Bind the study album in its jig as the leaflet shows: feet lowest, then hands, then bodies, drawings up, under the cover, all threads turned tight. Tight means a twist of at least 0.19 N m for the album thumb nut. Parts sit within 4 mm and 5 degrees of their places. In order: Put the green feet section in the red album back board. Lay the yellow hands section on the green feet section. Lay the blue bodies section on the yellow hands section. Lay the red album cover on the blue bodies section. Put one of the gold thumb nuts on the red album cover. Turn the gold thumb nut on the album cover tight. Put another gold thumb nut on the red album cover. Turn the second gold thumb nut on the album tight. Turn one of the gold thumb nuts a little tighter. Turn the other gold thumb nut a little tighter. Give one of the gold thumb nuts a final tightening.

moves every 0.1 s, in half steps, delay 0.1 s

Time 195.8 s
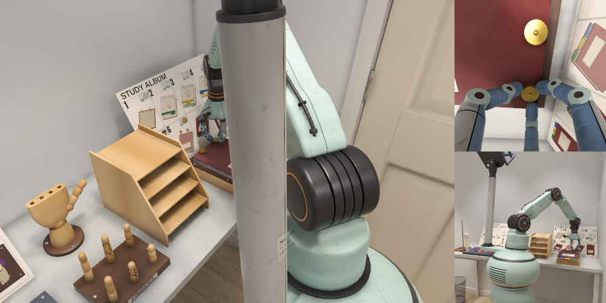C536 R494661494500600500450500587028t500479647i519508646m481514647e512543429

R476476466500434500500t500496500m497500500
R460490445500414500500m500499500
R454500437499408498500m500499500
R456504440499410498500
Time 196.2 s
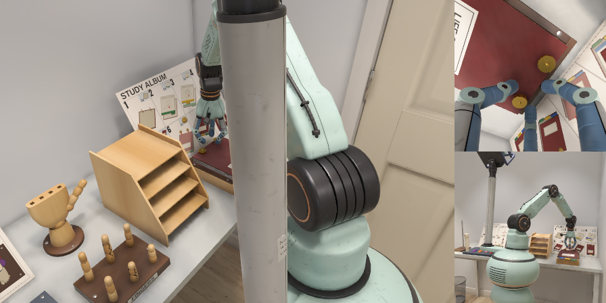C536 R488657485500600500413499549037t500473647i523513647m477514647e510537424

R472516458500428500500
R489526481500450500500
R496526495498474501500
R499518498498492501500
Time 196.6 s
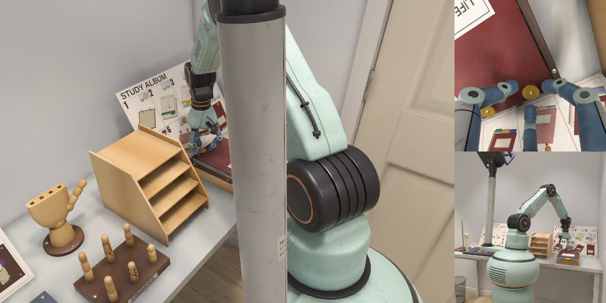C536 R483661478500600500400500503037t500473647i523513647m477513647e506535421

hold
R500502500
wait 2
R500500503t500505500i496498500m504497500
hold
